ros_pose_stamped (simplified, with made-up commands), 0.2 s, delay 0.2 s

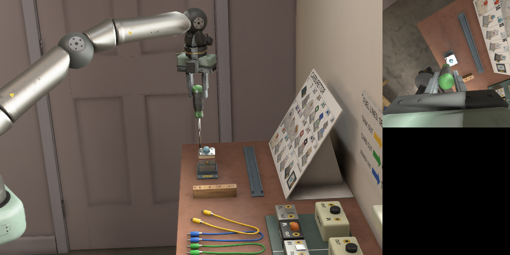R 733 -21 255, 1 0 -100, 56 -83 0, 34. Base. Camera -308 -1557 845, 51 78 -35, 82 -56 -5
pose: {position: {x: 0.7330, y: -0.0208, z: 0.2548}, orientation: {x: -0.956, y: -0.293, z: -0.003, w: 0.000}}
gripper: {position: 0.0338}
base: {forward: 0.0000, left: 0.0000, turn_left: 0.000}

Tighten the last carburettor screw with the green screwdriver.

pose: {position: {x: 0.7330, y: -0.0206, z: 0.2587}, orientation: {x: -0.948, y: -0.319, z: -0.003, w: 0.000}}
gripper: {position: 0.0283}
base: {forward: 0.0001, left: 0.0000, turn_left: 0.000}
